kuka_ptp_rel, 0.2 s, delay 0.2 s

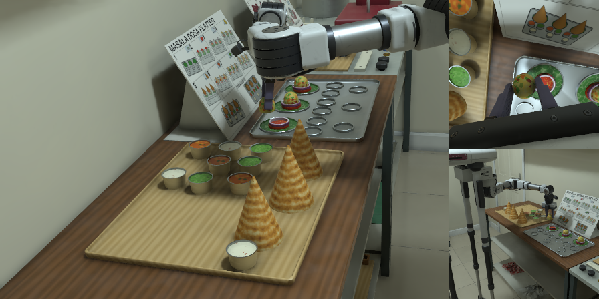R joints -35 87 92 114 101 90 -102, 685 -161 96, 12 5 -99, 38 -92 0, 41. Torso joints 645. Base. Camera 267 1252 631, 33 -85 -41, -94 -32 -10

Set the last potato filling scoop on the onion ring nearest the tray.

PTP_REL {A1 2.00, A2 -1.48, A3 2.07, A4 -1.20, A5 2.09, A6 -1.36, A7 -1.24}
GRIP(39.4)
